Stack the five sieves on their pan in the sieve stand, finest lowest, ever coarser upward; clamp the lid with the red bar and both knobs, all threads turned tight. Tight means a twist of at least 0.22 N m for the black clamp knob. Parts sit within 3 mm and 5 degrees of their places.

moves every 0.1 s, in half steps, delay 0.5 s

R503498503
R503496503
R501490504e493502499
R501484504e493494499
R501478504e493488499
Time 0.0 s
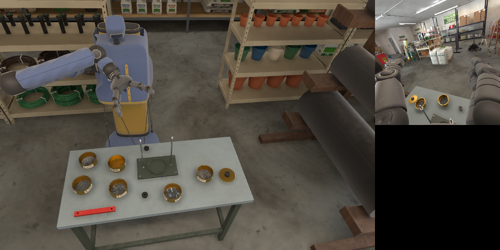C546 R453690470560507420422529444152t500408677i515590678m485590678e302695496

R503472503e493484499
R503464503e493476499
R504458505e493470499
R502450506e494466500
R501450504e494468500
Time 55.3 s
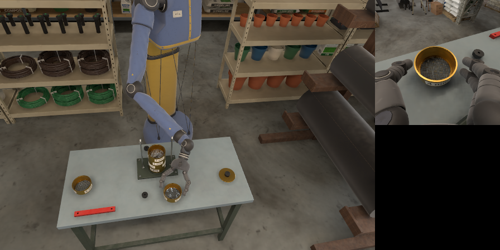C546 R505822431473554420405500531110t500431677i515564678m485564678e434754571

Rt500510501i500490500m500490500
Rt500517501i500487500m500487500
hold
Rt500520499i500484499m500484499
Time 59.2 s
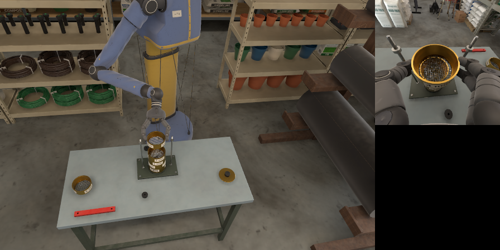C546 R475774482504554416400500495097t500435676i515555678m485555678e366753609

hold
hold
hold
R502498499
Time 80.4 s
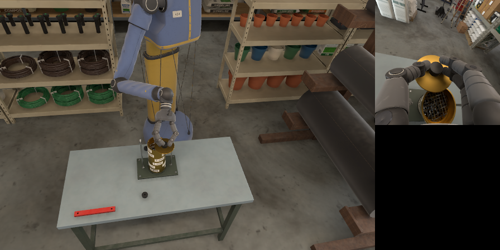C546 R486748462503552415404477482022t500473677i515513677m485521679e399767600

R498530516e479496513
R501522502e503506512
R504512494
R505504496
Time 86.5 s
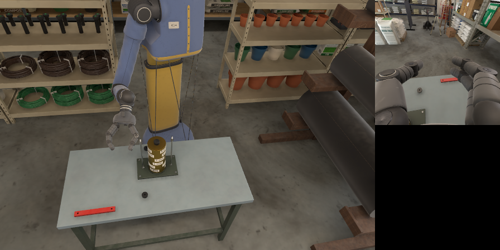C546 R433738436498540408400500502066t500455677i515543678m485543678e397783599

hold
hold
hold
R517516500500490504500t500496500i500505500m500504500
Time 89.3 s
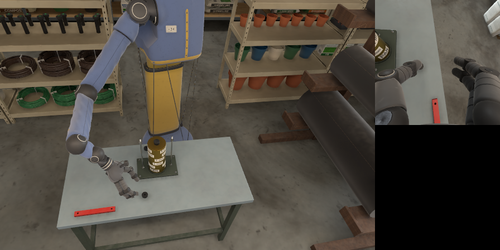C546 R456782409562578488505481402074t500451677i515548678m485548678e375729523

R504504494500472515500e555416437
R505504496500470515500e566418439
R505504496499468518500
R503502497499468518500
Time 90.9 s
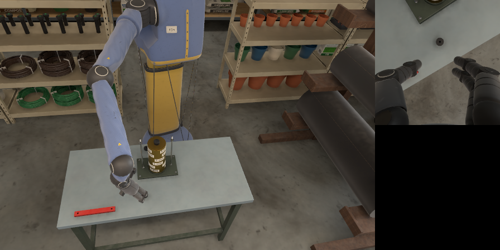C546 R453790405505598520595502469074t500451677i515548678m485548678e413668486

R461500505489444500500
R458500502491444499500
R455504501495444498500
R454504497496446495500
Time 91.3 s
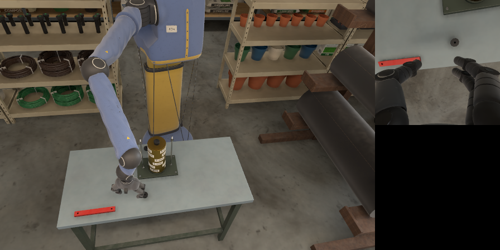C546 R446791406492599512599506511074t500451677i515548678m485548678e408659486

R448506495496444495500e457506515
R447506491496444495500e457514517
R445506492498444494500e462516513
R443510493500444496500e468528513
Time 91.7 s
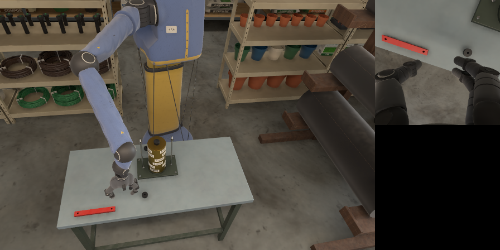C546 R437792405490599502585508552074t500451677i515548678m485548678e397655489

R444510488502444495500
R441514487502446495500
R445512486502448495500e499528503
R448516488503452497500e509534501
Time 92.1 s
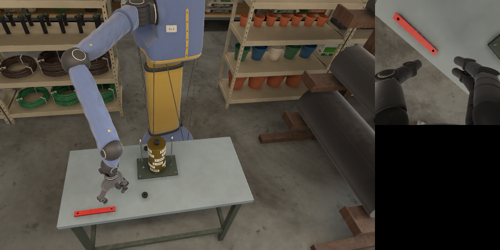C546 R425795403494600496556507583074t500451677i515548678m485548678e387655493

R451520491502458499500e519534493
R460520490502462499500e525542492
R467524494502470499500e530542490
R474526495500478500500e532540489
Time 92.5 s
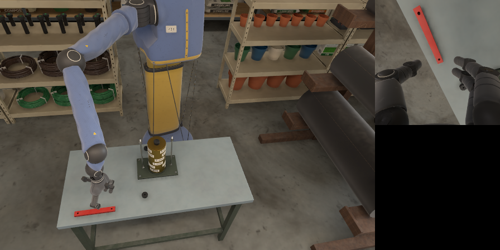C546 R412798399499600497517503598074t500451677i515548678m485548678e382659495

R484522498500486500500e532536489
R492516501501494502500
R500508504
R501498504498500501500
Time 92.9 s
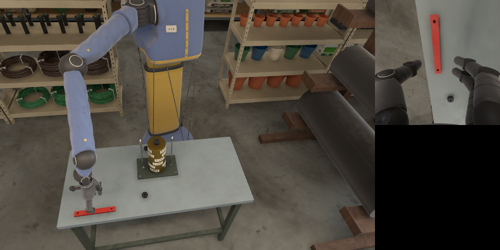C546 R403804397500600500489500599074t500451677i515548678m485548678e384664494

hold
hold
hold
hold
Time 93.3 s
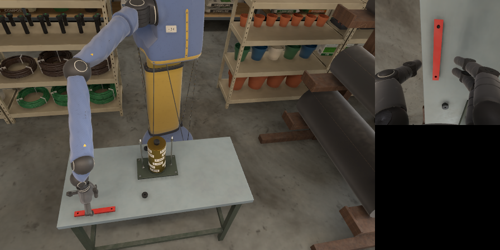C546 R400808396500600501482499598074t500451677i515548678m485548678e387668493

hold
hold
hold
R498496505
hold
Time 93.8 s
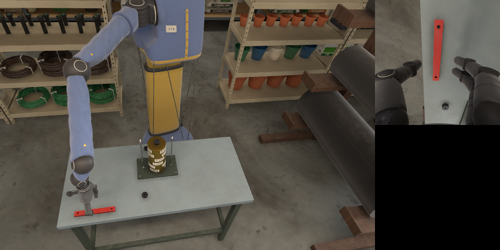C546 R400808396500600500482500598074t500451677i515548678m485548678e387668494

R498496505
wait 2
R503514503t500502500i500498500m500498500
R503534501t500510500i500490500m500490500
R501548502500498500500t500512500i500488500m500488500
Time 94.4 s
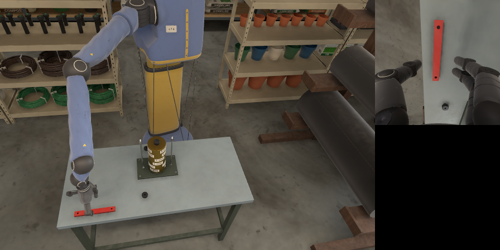C546 R400809396500600500482500598074t500451677i515548678m485548678e386668494

R501550502t500512500i500488500m500488500
R501546504t500512500i500488500m500488500
R500538504t500512500i500488500m500488500
R500526504t500512500i500488500m500488500
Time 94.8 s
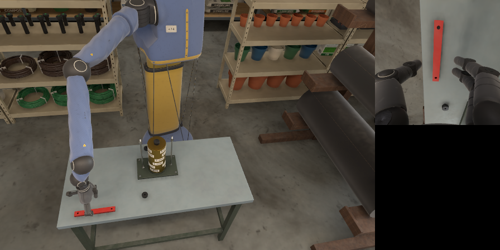C546 R400811396500600500482500598073t500452677i515547678m485547678e389671493

R502516506t500512500i500488500m500488500
R500508506t500504500i500496500m500496500
R500502504t500506498i500496499m500495498
Rt500514494i500490496m500489496
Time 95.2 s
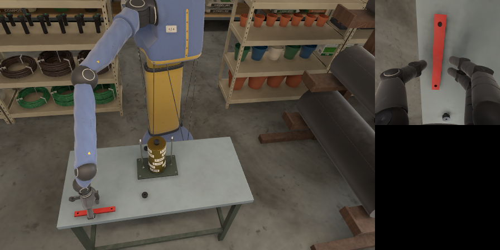C546 R400823395500600501481499598042t500467677i515532678m485532678e395680493

Rt500523490i500483493m500482493
Rt500523490i500482493m500482493
Rt500523490i500482493m500481493
hold
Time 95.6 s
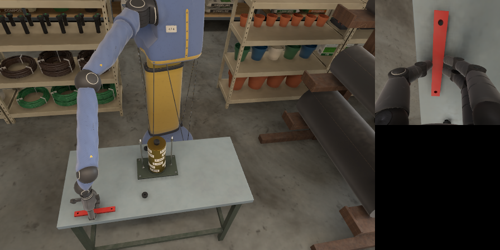C546 R400826395500600500481500598023t500477677i515523678m485523679e396682493

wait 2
R504480509
R508458514
R520436524
R535422538
R550416549
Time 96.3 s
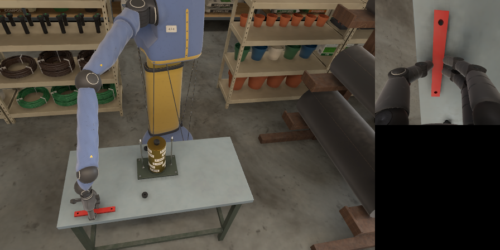C546 R400827395500600500481500598020t500479676i515521677m485521678e396682493

R558418554
R562424557
R564426558e479454506
R564426558
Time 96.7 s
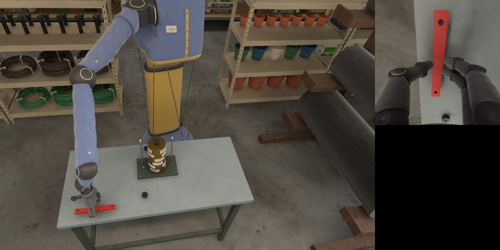C546 R403818399500600500481500598020t500479676i515521677m485521678e385671495

R565424556
R561422555
R562418553
R560418553
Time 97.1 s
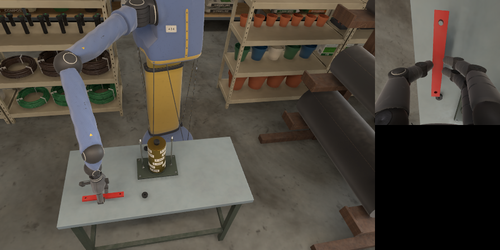C546 R415801410500600499481501598020t500479676i515521677m485521678e374658499

R559416552
R559418552e504464500
R561420555
R561422560
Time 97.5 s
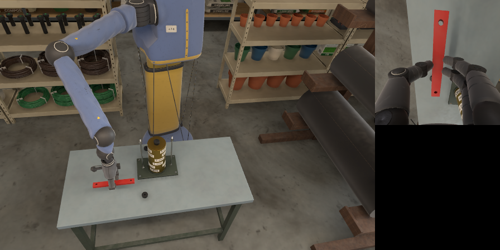C546 R429785422500600499481501598020t500479676i515521677m485521678e368649502

R559424562
R562430568e510468498
R561440577503500501500e521454494
R561452583e519458494
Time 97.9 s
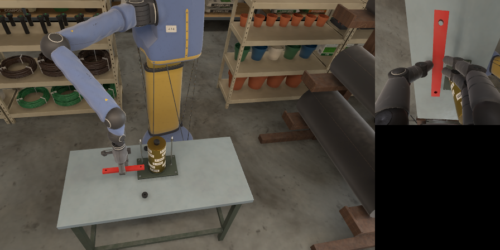C546 R442768433500600499481501598020t500479676i515521677m485521678e366641503

R560462586e516474496
R556474585e513490495
R549482579e517492493
R544492573
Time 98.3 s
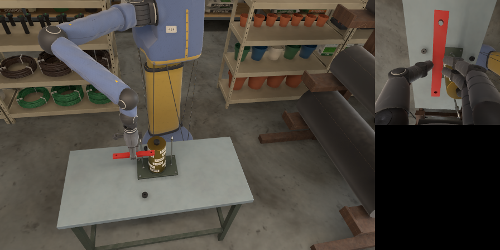C546 R454753447500600499481501598020t500479676i515521677m485521678e367633504

R540500563
R533506549
R526512537
R517514521
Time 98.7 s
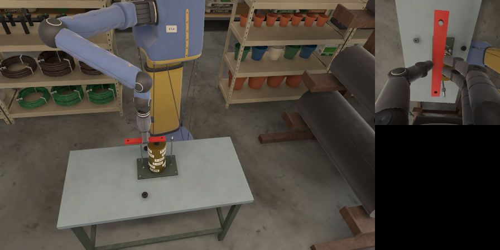C546 R466746465500600499481501598020t500479676i515521677m485521678e370628503

R510512509
R506506504
hold
hold
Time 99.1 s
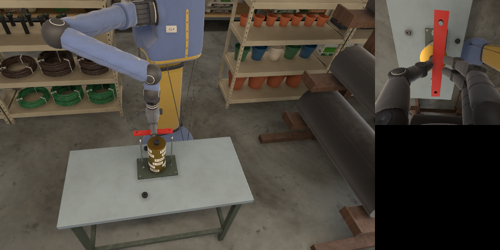C546 R474747477500600500481500598020t500479676i515521677m485521678e374629501

hold
hold
hold
hold
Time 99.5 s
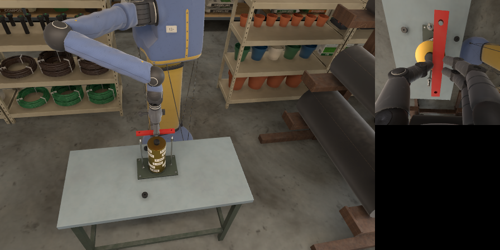C546 R476750479500600500481500598020t500479676i515521677m485521678e376630500

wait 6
R503496501
hold
hold
hold
R503498492
R506498483502502499500
R506500478
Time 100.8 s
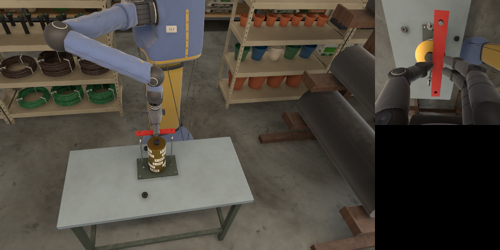C546 R476750479500600501481500598020t500479676i515521677m485521678e376630500

R507500480
R506500487
R502500495
R502500499
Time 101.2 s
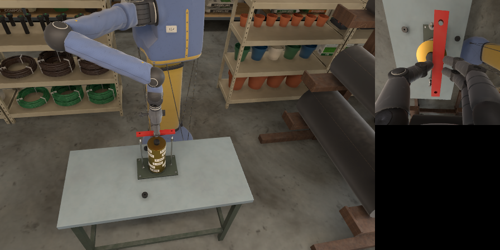C546 R476751476500600501482499598020t500479676i515521677m485521678e377630499

R501500502e504500499
R501502504
R501504504
R501508504
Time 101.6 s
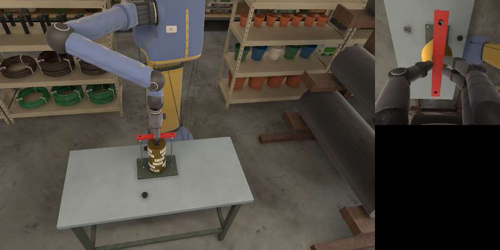C546 R477752473500600502482498598020t500479676i515521677m485521678e378631498

R501506502
hold
hold
hold
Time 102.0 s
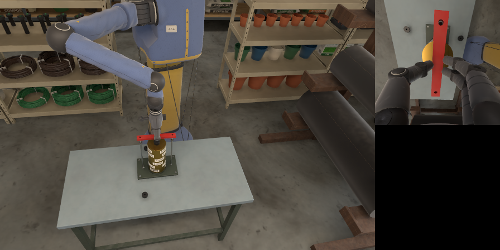C546 R477753473501600502482499598020t500479676i515521677m485521678e378631498

R503502503
R503510503
R501516504
R501516504
R501514502
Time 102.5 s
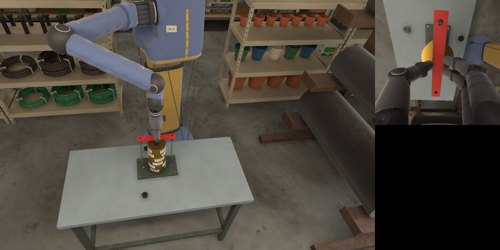C546 R477754472501600501482499598020t500479676i515521677m485521678e379632498

R501510502
R501508504t500521491i500481493
R501508504
hold
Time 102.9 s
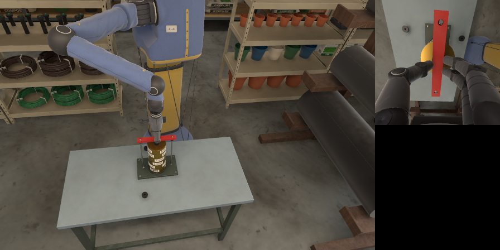C546 R477758472501600502482498598020t500479676i515521677m485521678e379634497

hold
R501504504
R501500504
R501498504
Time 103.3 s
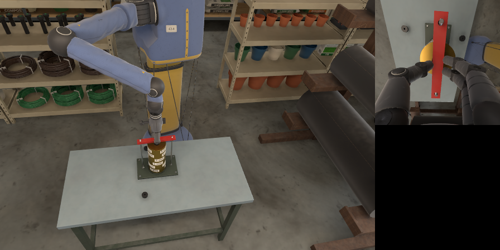C546 R477759472501600501482499598020t500479675i515521677m485521677e379635497

R502496506
R502498506
R502502506
R502504506
R501506504
hold
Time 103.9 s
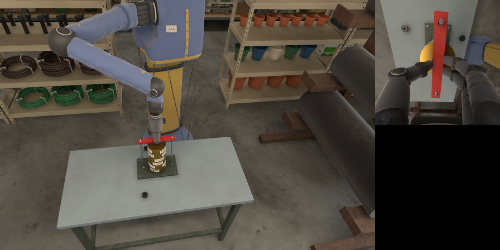C546 R477759472501600502482499598020t500479675i515521677m485521677e379635497

R501508504
hold
hold
R502502506
R502496506499500503500
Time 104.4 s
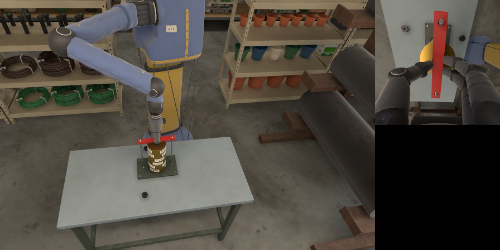C546 R477759472501600501482499598020t500479675i515521677m485521677e379635497

R502494506500500506500e515490494
R502490506499500509500
R504488505499500507500
R502490506498500505500
hold
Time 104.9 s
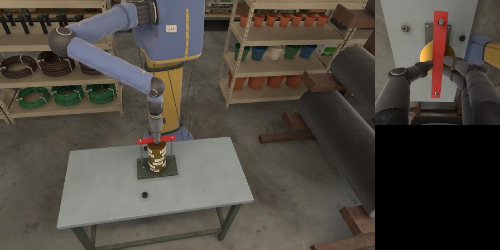C546 R477759472500600501482499598020t500479675i515521677m485521677e379635497

R501496504
hold
hold
R501496502502500499500
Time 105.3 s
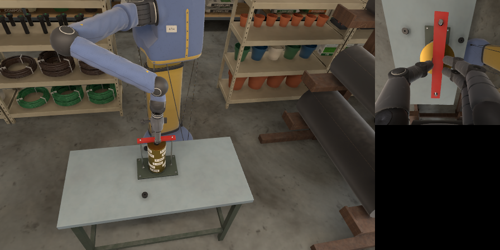C546 R477758473496600501482498598020t500479676i515521678m485521678e383632496

R501498502503500497500
R501502502
R500504504
R501502504
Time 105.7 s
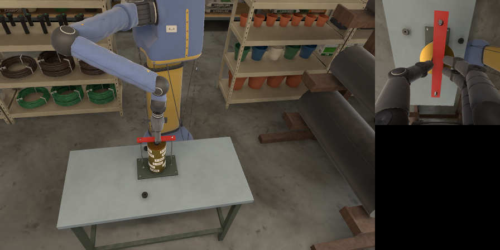C546 R477758473495600501482499598020t500479676i515521678m485521678e384632496

R503502503
R503502503
R501502504i500480492
hold
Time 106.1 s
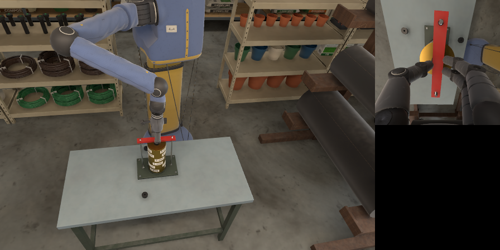C546 R477759473497600502482497598020t500479676i515521678m485521678e383633496

hold
hold
hold
Rt500516494i500485494m500485495
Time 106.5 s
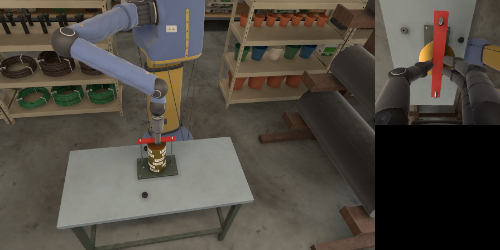C546 R477760473497600502482497598020t500479675i515521678m485521678e383634496

R501496502t500505498i500495498m500495498
R501494502t500499500i500501500m500501500
R501490504t500498500i500502500m500502500
R500476506500496500500t500497500i500503500m500503500
R499460513500492500500t500497500i500504500m500504500
R495454530500478500500t500488500i500512500m500512500
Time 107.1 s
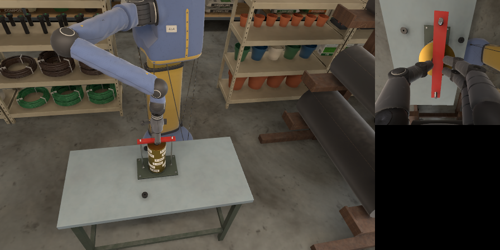C546 R477760473497600502482497598021t500478676i515522678m485522678e383634496

R489460548500462500500t500481500i500518500m500519500e478474515
R480478564500446500500i500516500m500516500
R475502577500436500500t500490500
R468530582502436499500
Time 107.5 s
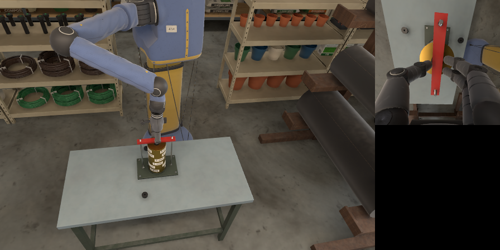C546 R477756473497600502479498598027t500475676i515525678m485525678e381632497

R463556579502440499500e458532514
R461572569501448497500e463540515
R460580557501456497500
R461588548502464499500
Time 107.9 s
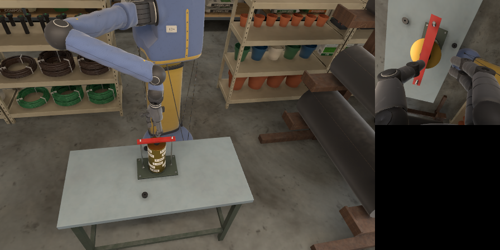C546 R473751486497600500444498583063t500457676i515542678m485542678e375628500

R465592542500466500500
R470596533499464498500e480552508
R472598526501458497500
R480594514501450497500
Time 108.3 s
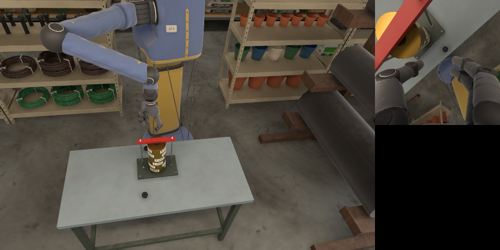C546 R464767501498600500415499553065t500456676i515543678m485543678e368636503

R489588504499442498500
R499576498499442498500e514534492
R506564493501446497500e516528491
R509552490499458498500e506542500
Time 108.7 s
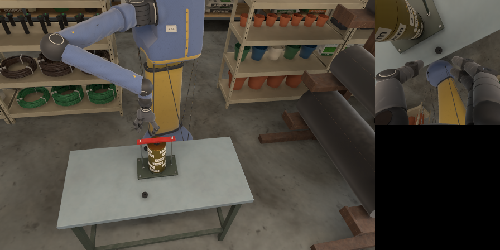C546 R457789508499600500404499527065t500456676i515543678m485543678e365648504

R507542495499474498500e492548507
R502530499499486498500e486544512
R500518500e489532511
R501508502e492518507
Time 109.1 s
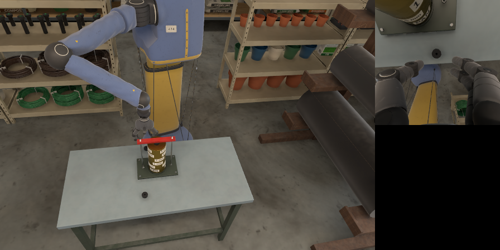C546 R456807507500600501401500484065t500456676i515543678m485543678e369657501

Re493506505
R503496503500500500500
hold
hold
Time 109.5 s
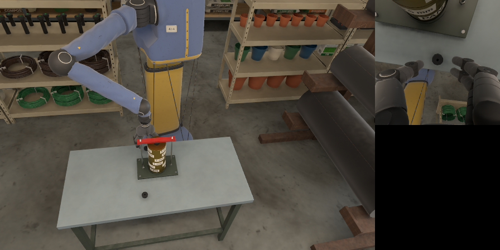C546 R456814506500600500404500471065t500456676i515543678m485543678e368665502

hold
hold
R501512504t500508500i500492500m500492500
R503526507t500512500i500488500m500488500
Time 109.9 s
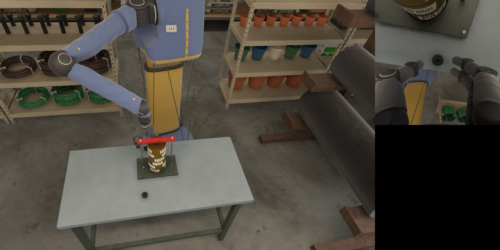C546 R457815506500600500404500471065t500456676i515543678m485543678e368666502

R501534508t500511500i500488500m500488500
R500534506t500511500i500488500m500488500
R502530506t500511500i500488500m500488500
R501524504t500511500i500489500m500488500e494526507
R501516504t500511500i500489500m500489500e487530512
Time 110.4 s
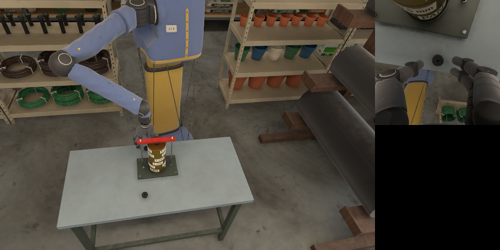C546 R457817506500600501404500471058t500459676i515540678m485540678e369668502

R500508504t500505498i500497498m500496498e486524512
R499504503t500514494i500490496m500490496e491518510
R501504502t500522489i500483492m500483492e495508504
Rt500523490
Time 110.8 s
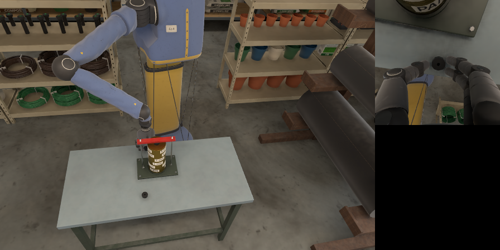C546 R457824507500600501404500471029t500474676i515525678m485525678e370673502

Rt500524490i500481493m500481493
hold
hold
R500480504500498500500
